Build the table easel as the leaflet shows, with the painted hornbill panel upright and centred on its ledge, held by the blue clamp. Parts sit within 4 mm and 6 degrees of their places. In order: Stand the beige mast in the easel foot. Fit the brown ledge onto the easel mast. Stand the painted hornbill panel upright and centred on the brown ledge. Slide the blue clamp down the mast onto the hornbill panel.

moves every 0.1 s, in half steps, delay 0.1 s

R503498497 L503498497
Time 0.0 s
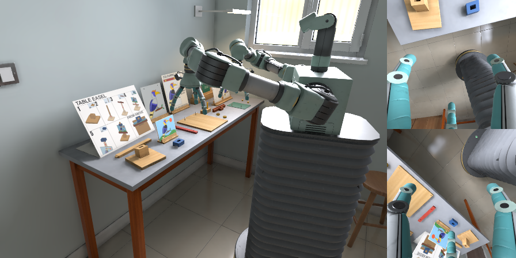C523 R561595586500600500472500404142t500418647i571541647m429541647e604556638 L503590512500600500528500596142t500582647i571459647m429459647e522538445

B503498498
B510492494
R500498500 L500498500 B519483489
B529474483
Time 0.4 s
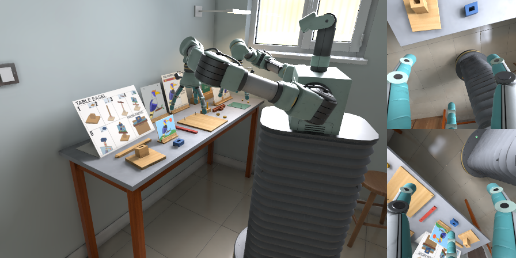C523 R561595588500600500471500404142t500418647i571541647m429541647e604556639 L502589515500600501529499596142t500582647i571459647m429459647e520538447

B537466478
B544460474
B547456472
B549455470
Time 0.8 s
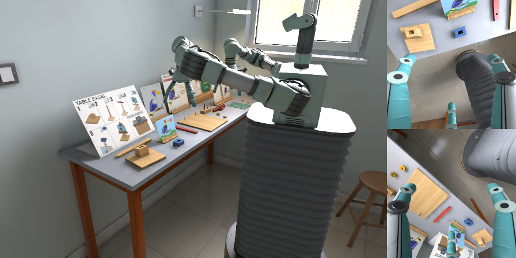C523 R555596612500600500465500407142t500418647i571541647m429541647e603556657 L492590543500600500535500594142t500582647i571459647m429459647e508538471

B549455470
B547457472
B542461475
B536467478
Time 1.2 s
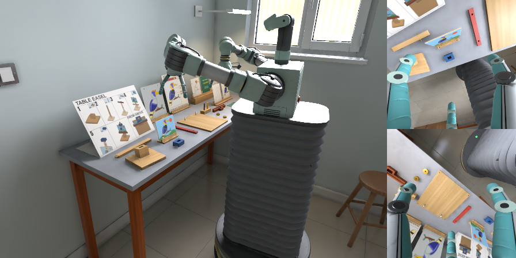C523 R551596642500600500457500410142t500418647i571541647m429541647e602556683 L483590578500600500543500590142t500582647i571459647m429459647e492538504

B528475482
B519483488
B509492495
hold
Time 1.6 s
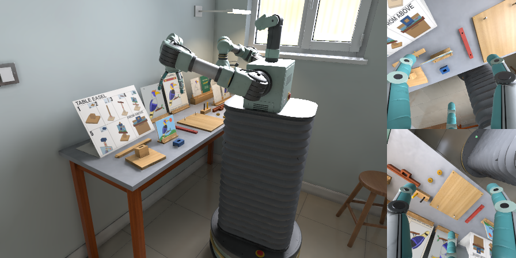C523 R551596658500600499453500412142t500418647i571541647m429541647e603556698 L479590597500600499547500588142t500582647i571459647m429459647e484538525

hold
hold
hold
hold
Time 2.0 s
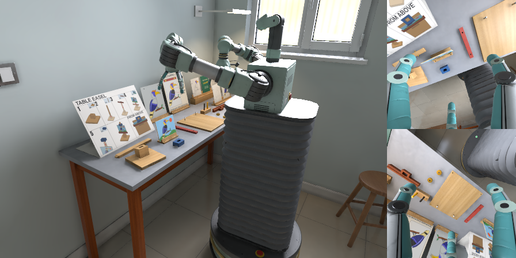C523 R551595656500600500453500412142t500418647i571541647m429541647e603556699 L479589595500600500547500588142t500582647i571459647m429459647e484538526

hold
hold
hold
hold
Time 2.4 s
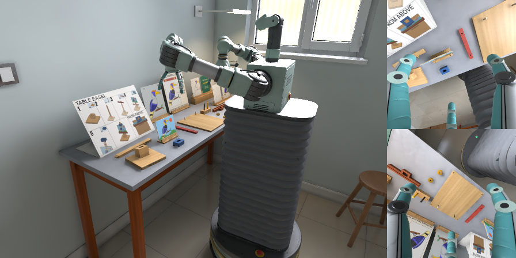C523 R551596658500600500453500412142t500418647i571541647m429541647e603556699 L479590597500600500547500588142t500582647i571459647m429459647e484538527

hold
hold
L496502493t500497500i498501500m502501500
L488508484500498500500t500489500i490506500m510506500
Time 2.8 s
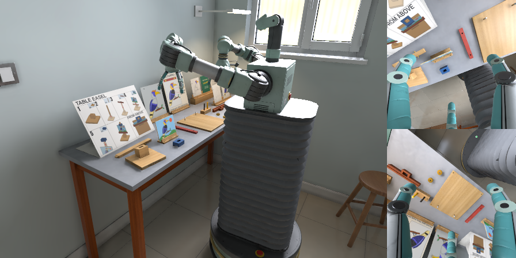C523 R551595657500600500453500412142t500418647i571541647m429541647e603556699 L479590597500600500547500588142t500582647i571459647m429459647e484538527

L475518472500492500500t500488500i490506500m510506500
L464528460500482500500t500490500i491505500m509505500
L455538452500472500500t500493500i491505500m509505500
L452542449500462500500t500495500i490506500m510506500
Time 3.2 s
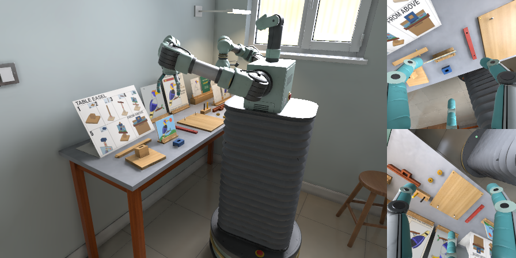C523 R551595657500600500453500412142t500418647i571541647m429541647e603556699 L475593592500600500542500591121t500568647i559466647m441466647e483540523

L452546446500456500500t500495500i491505500m509505500
L452548446500452500500t500494500i490505500m510505500
L452550443500452500500t500493500i490506500m510506500
L452552443500452500500t500492500i490506500m510506500
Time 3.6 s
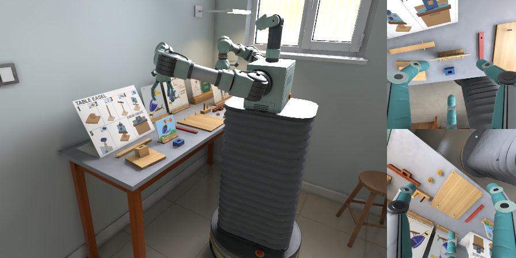C523 R551595657500600500453500412142t500418647i571541647m429541647e603556699 L467601584501600500518500598097t500561647i547473647m453473647e480546516

L452552443499452501500t500492500i490506500m510506500
L454552445499450501500t500492500i490506500m510506500
L455552446499450501500t500492500i490506500m510506500
L455552446501450501500t500490500i495503500m505503500
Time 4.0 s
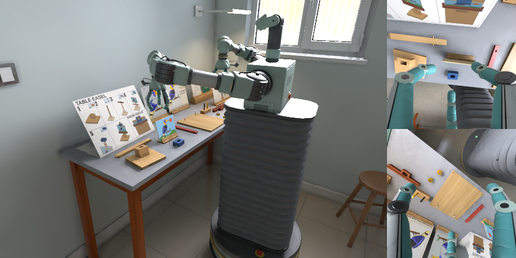C523 R551595657500600500453500412142t500418647i571541647m429541647e603556699 L458610575501600499490501599072t500550647i535480647m465480647e479552509

L453552448501452501500t500488500i496503500m504503500
L452552446501452501500t500488500
L453554448500452500500t500495498i491505497m509505497
L452554449500452500500t500497500i499500500m501500500
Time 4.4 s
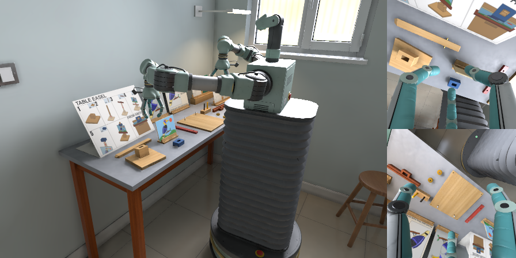C523 R551595657500600500453500412142t500418647i571541647m429541647e603556699 L450619566500600500462500593054t500536647i530483647m470483647e479559502

L450554450500452500500t500498500i501499500m499499500
L450554453500452500500
L450554456500452500500
L450556456500452503500
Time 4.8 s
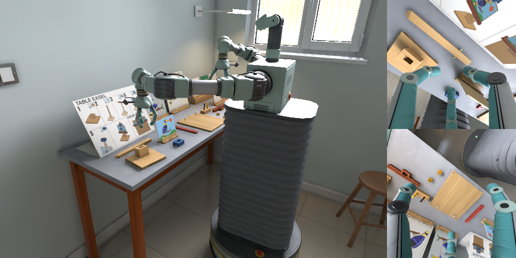C523 R551595657500600500453500412142t500418647i571541647m429541647e603556699 L442629558501600500438501579051t500534647i529483646m471483646e479565499

L451554460500454503500
L455554465500458503500
L463552474501468501500
L471552480500476500500
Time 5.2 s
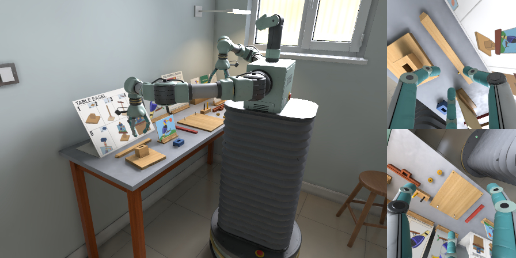C523 R551595657500600500453500412142t500418647i571541647m429541647e603556699 L434638552500600500420500560051t500534647i529483646m471483646e479571498

L481542488
L491530492
L497516497
hold
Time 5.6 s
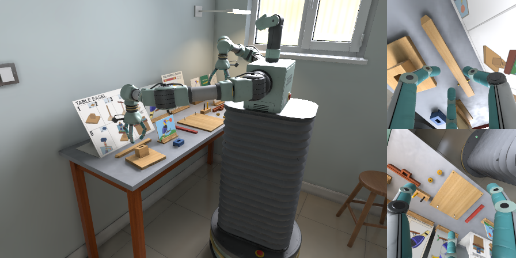C523 R551595657500600500453500412142t500418647i571541647m429541647e603556699 L430646550501600500415501553051t500534647i529483646m471483646e479576500

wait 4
L504496499
L504494499
L504494499
hold
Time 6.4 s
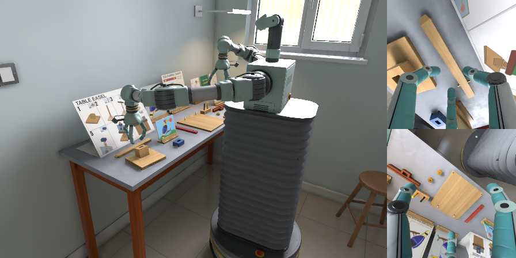C523 R551595657500600500453500412142t500418647i571541647m429541647e603556699 L430646550500600500415500553051t500534647i529483646m471483646e479576500

hold
L504514499
L504532499
L506548497499500501500
L503552497t500496500i497502500m503502500
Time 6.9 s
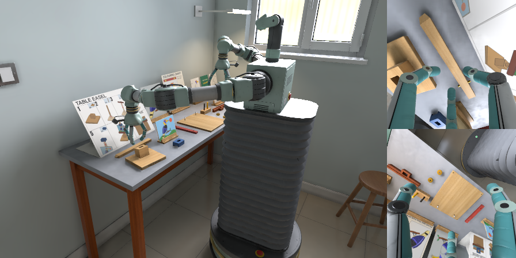C523 R551595657500600500453500412142t500418647i571541647m429541647e603556699 L430648550500600500416500553051t500534647i529483646m471483646e479577500

L503546497t500495500i496502500m504502500
L501536499t500495500i496502500m504502500
L501524499t500495500i496502500m504502500
L503514500t500495500i496502500m504502500
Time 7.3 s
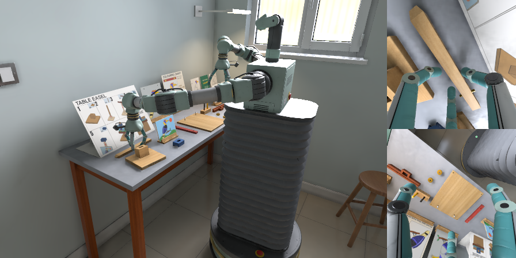C523 R551595657500600500453500412142t500418647i571541647m429541647e603556699 L430656550500600499415500553043t500529647i526485646m474485646e480582501

L503506500t500495500i496502500m504502500
Lt500495500i496502500m504503500
Lt500499500i496503500
Lt500501500i501500500m504503500
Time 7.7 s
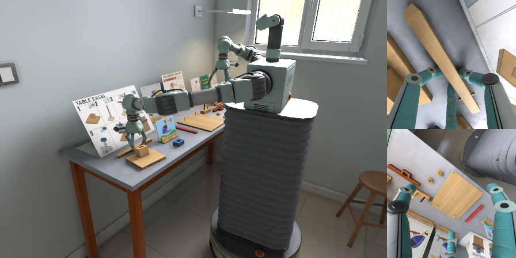C523 R551595657500600500453500412142t500418647i571541647m429541647e603556699 L430657550500600500415500553035t500525647i522487647m478486646e480583501

hold
L502506496500502500500m504503500
L502506496m504503500
Lm504503500
Lt500497499i498502499m502502499
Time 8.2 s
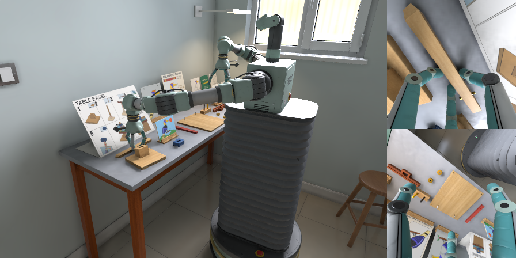C523 R551595657500600500453500412142t500418647i571541647m429541647e603556699 L431657550500600500416500554034t500526647i522487647m481488647e480583501

Lt500495498i495503498m504503498
hold
hold
Lm502503499
hold
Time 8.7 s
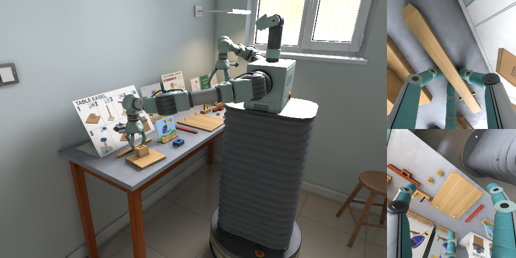C523 R551595657500600500453500412142t500418647i571541647m429541647e603556699 L430658550499600500416499554030t500525646i519488645m482488646e480583501

Li499503500m502504499
hold
L503498495
L502490493
L502476490504500502500
L499458487510504505500
L501450483521510508500
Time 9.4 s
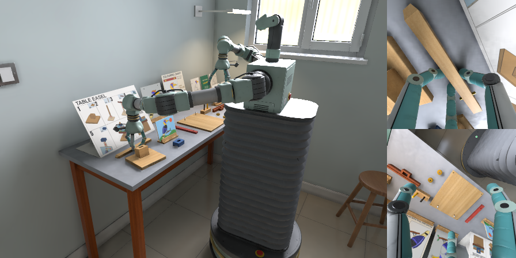C523 R550595657500600500453500412142t500418647i571541647m429541647e603556699 L431657550500600500416500554030t500525646i519488646m483489646e480582500

L501450480530516513500
L501456477536518516500
L501460477539518519500i500503499m501504499
L500462476540518521500
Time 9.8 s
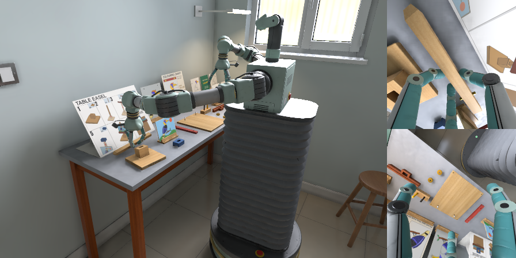C523 R551595657500600500453500412142t500418647i571541647m429541647e603556699 L430649547494599515420486559030t500525646i519488646m483489646e482581488

L501464475541518522500
L501464475540518524500
L501464475540518526500
L503464476538516528500
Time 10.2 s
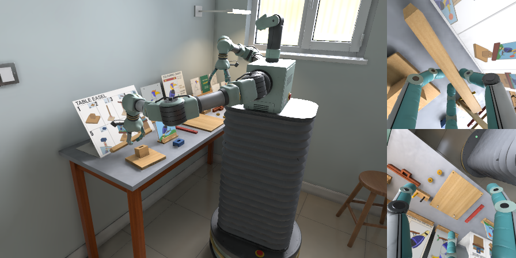C523 R551595657500600500453500412142t500418647i571541647m429541647e603556699 L430644544484591538430463561030t500525646i519489646m482489646e489582472

L501466475536514532500
L503466476533512534500
L503466476530510537500
L503466476529508538500
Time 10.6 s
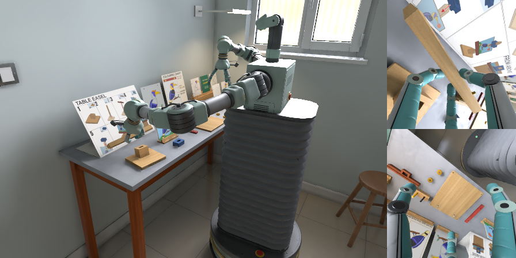C523 R551595657500600500453500412142t500418647i571541647m429541647e603556699 L429638540474578557444439557030t500525646i519489646m482489646e497584460

L504468475526506541500
L504468475523504544500
L504468475520504546500
L504468478516506548500
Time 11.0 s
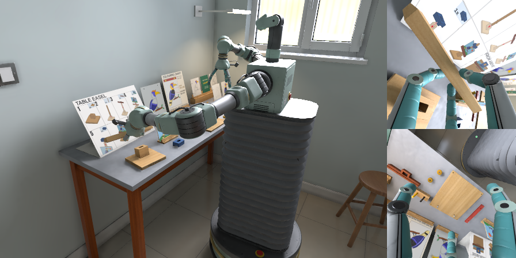C523 R551595657500600500453500412142t500418647i571541647m429541647e603556699 L429633537460560569463421548030t500525646i519489646m482489646e505584450

L504468478511508549500
L503468476506508548500
L503468476500510548500
L504468475494512548500
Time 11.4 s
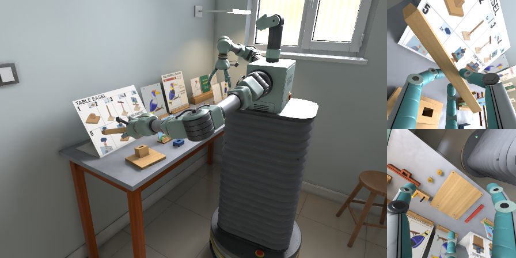C523 R551595657500600500453500412142t500418647i571541647m429541647e603556699 L429627533449542575488410543030t500525646i519489646m482489646e511584445

L506466476490516546500
L506466476485518543500
L504466475479518540500
L504466475474518540500
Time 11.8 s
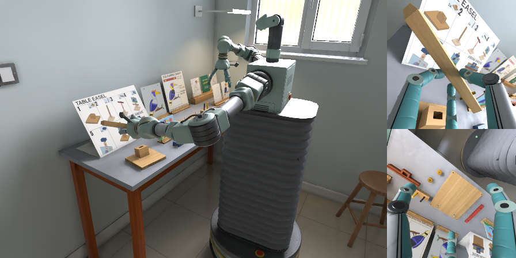C523 R550595657500600500453500412142t500418647i571541647m429541647e603556699 L429622529445532577515413547030t500525646i519489646m482489646e516587442

L507464475472518538500
L508464476471518537500
L508464476468518534500
L508464476466516533500
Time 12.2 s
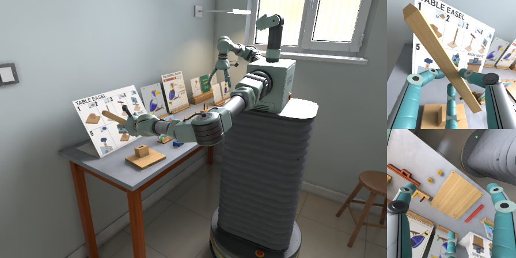C523 R550595657500600500453500412142t500418647i571541647m429541647e603556699 L430617525446532578538426556030t500525646i519489646m482489646e519584439

L511464477464514532500
L514464480464514532500
L515462481464514532500
L519464488463512530500
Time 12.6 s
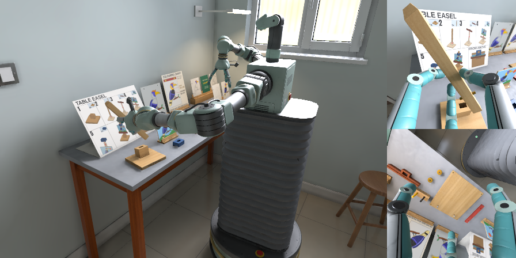C523 R550595657500600500453500412142t500418647i571541647m429541647e603556699 L431612521446538575555448565030t500525646i519489646m482489646e519575437

L521466497463510530500
L524474508466510528500e498434504
L519482512472508525500e491438511
L515490516476506521500e480420523
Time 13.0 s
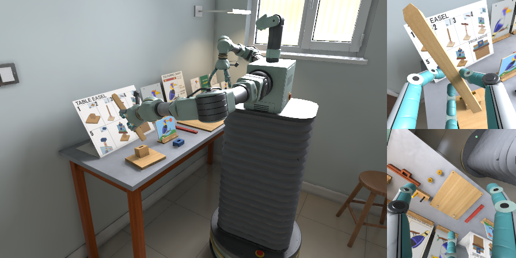C523 R550595657500600500453500412142t500418647i571541647m429541647e603556699 L433607520444544570566473570030t500525646i519489646m482489646e520563437

L513494521479506519500e463364557
L513498529478506520500e442322603
L515502538473508521500e431324633
L509508546470506524500t500495498i501502500m500503499e428362647
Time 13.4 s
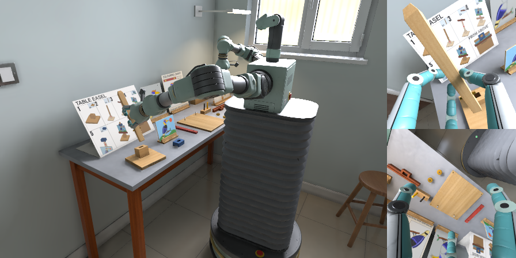C523 R550595657500600500453500412142t500418647i571541647m429541647e603556699 L435606523441547566571491570030t500525646i519489646m482489646e516543444

L503514554472504525500e428404647
L501526558478504520500e430452629
L501534558e439490600
L502536544494500505500e451514565
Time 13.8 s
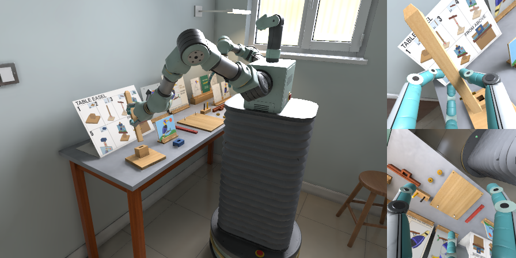C523 R551595657500600500453500412142t500418647i571541647m429541647e603556699 L435609532437549561573511567030t500525646i520488646m482489646e504523467

L503530527e467522535
L504520510e479518516
Le490512506
hold
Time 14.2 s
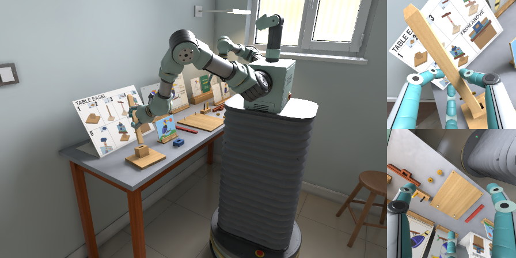C523 R550595657500600500453500412142t500418647i571541647m429541647e603556699 L435615537436549559573514567030t500525646i520488646m482489645e498525475

hold
L500510500501500504500
L499522499501498507500
L499524499
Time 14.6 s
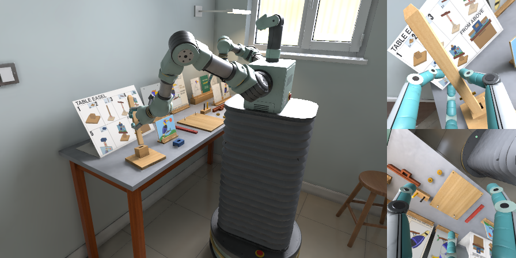C523 R551595657500600500453500412142t500418647i571541647m429541647e603556699 L435616537436549559573514567030t500525646i520488646m482489645e497526475

L501514501
L503506506
L505502509
L505500509504498502500
